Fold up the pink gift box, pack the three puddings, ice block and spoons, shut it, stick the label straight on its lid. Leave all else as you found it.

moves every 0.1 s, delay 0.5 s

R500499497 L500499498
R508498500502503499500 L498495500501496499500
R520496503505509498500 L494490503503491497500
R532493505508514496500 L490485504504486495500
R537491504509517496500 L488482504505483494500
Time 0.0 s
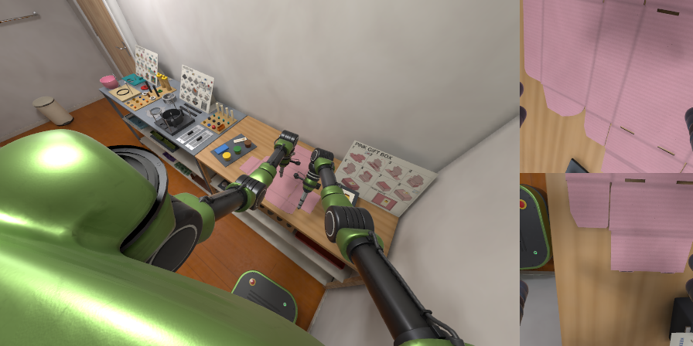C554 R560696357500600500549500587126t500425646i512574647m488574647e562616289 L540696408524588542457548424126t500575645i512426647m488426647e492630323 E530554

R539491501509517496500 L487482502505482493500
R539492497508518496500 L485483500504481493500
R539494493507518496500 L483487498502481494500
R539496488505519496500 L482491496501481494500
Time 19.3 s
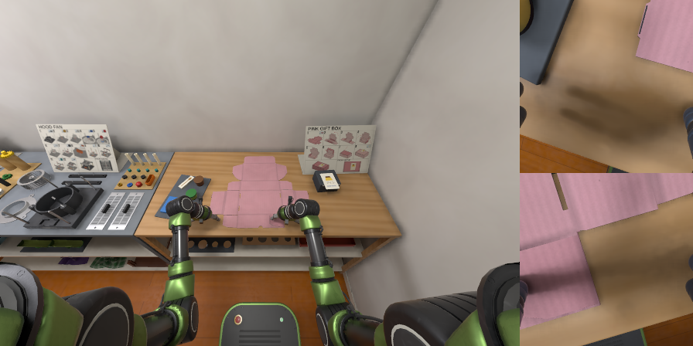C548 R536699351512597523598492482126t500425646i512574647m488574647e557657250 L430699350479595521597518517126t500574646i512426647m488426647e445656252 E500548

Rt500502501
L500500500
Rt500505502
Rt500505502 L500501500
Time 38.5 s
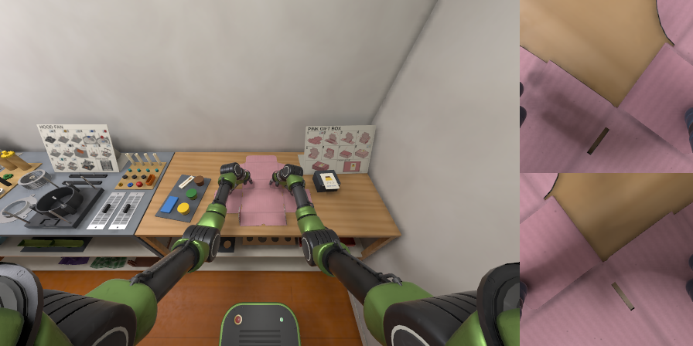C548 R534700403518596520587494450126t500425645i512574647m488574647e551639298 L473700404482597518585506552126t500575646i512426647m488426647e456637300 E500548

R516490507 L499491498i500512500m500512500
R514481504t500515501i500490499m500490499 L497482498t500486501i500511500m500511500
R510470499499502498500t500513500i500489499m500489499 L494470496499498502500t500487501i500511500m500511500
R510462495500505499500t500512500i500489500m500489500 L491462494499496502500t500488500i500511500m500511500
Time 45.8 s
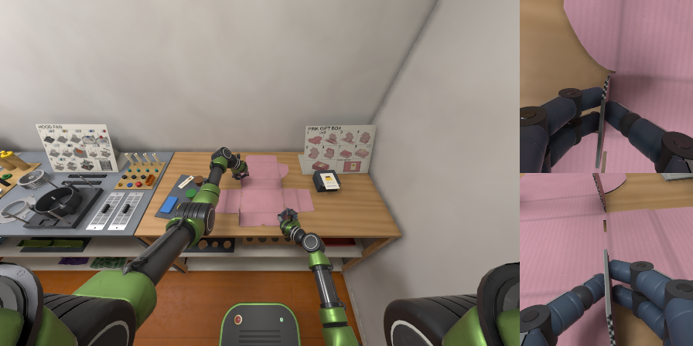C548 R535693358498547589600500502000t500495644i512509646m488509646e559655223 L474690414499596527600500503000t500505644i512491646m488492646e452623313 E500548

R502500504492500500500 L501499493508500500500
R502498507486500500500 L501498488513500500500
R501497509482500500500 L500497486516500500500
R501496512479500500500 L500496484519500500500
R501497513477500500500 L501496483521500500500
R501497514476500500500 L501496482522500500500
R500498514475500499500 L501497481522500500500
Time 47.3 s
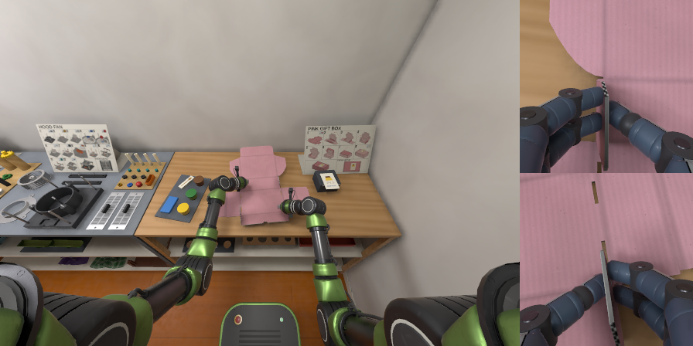C548 R536691367499586550600500503000t500495644i512508645m488510646e558657251 L474688404497570571600501503000t500505645i512491646m488492645e451649279 E500548

R500512510487500500500 L501513480501501499500
R500513509490500500500 L501516479
R499514508491500500500 L501518480500501500500
R500515507493500500500 L502519482
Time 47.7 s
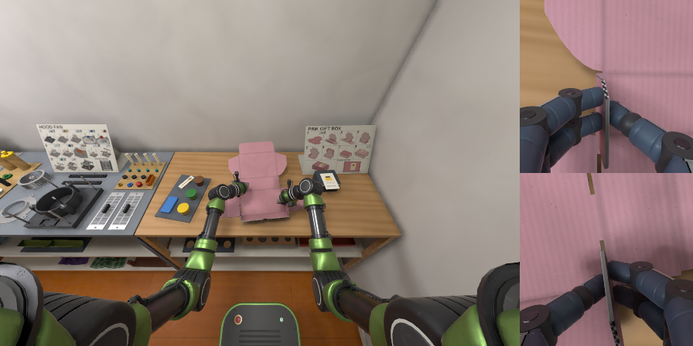C548 R536692371500597525600500502000t500495644i512508645m488510646e557653270 L474687399497563577600501503000t500505645i512491646m488492645e450652271 E500548

R505512505494500500500 L506517487
R512510502 L513514492
R522508500 L523512496
R531507499t500524485i500476487m500479490 L532511498497501500500i500521490m500521489
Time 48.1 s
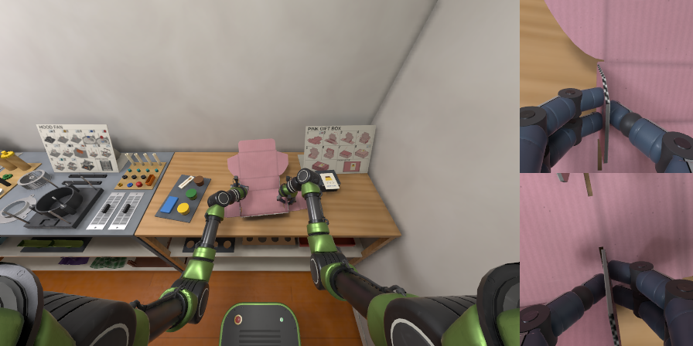C548 R536694375500599511600500502000t500495644i512508645m488509645e556648283 L475688394497560580600500503000t500506645i512492645m488492646e450654264 E500548

R537506499 L539510498t500472481i500522490
R539505499i500473485m500482491 L540508498
R534505500 L535508498
R527505500 L528509498
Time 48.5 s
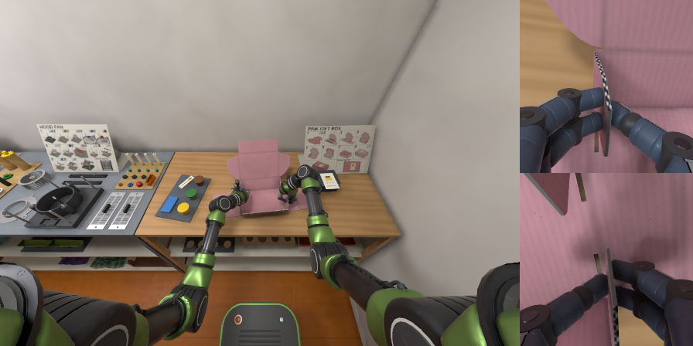C548 R538696377501600504600499502000t500496644i512510646m488508644e557644289 L477690391497559581600500503000t500506645i512491645m488492645e450655260 E500548

R516508501499500500500 L517512497
R509512502 L510516494498502500500
R505514503498499500500m500485493 L506519492
R504515503498499500500 L506522492
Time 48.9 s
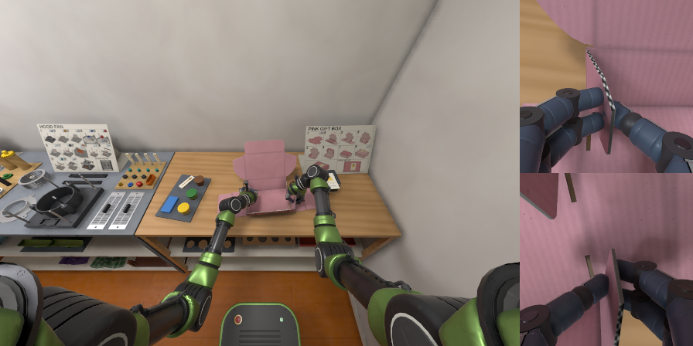C548 R549696377500600504600500502000t500495644i512511647m488507644e561644290 L488690391497559581600500504000t500506645i512490645m488493645e452655261 E500548

R504516502498499500500i500471484 L505523493
R504517502 L505523495496502500500
L504521497
R503514499t500526484i500474487m500483492
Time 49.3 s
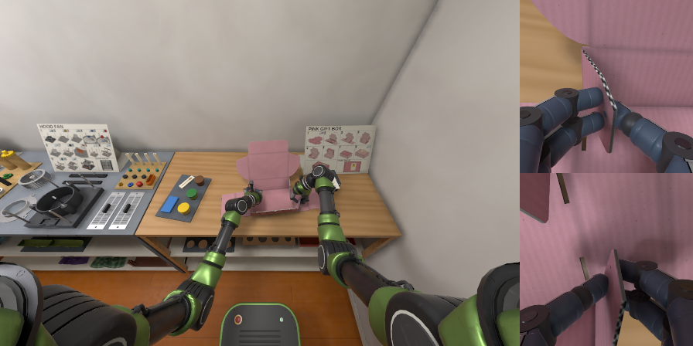C548 R554697378500600503600500501000t500495644i512512647m488505644e564644291 L493691391496558581600501505000t500507645i512489645m488492646e454655263 E500548

hold
R503511498
hold
L503515503
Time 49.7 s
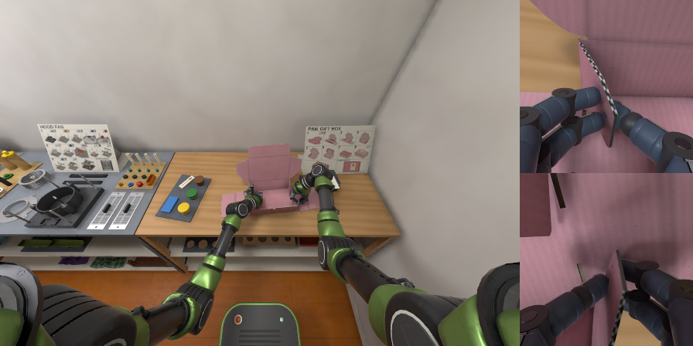C548 R554699380500600501600500501000t500495644i512513647m488505643e564642295 L493693389495557582600501505000t500506645i512487645m488492646e454655261 E500548

L501516502498502500500
L496516501501501500500
L492517499503499500500
L489516499505498500500
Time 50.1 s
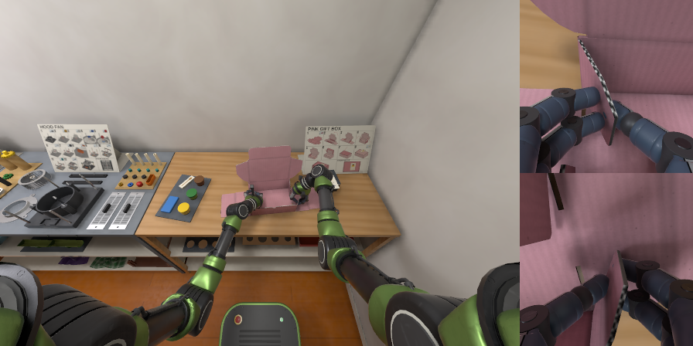C548 R554699380500600501600500501000t500495644i512514648m488505643e564642295 L493694389495557582600501505000t500506645i512487645m488492646e454655261 E500548

L487515501506497500500
L485513502507497501500
L487511502506497501500
hold
hold
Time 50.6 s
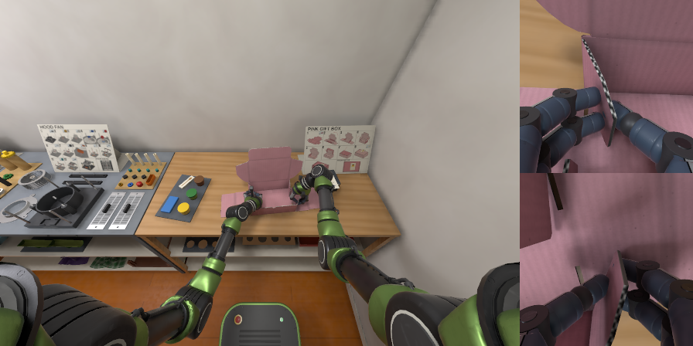C548 R554699380500600501600500501000t500495644i512514648m488505643e563642295 L492694388494554584600500507000t500506645i512488645m488493645e453656259 E500548

hold
Lt500475484
L499511502
hold
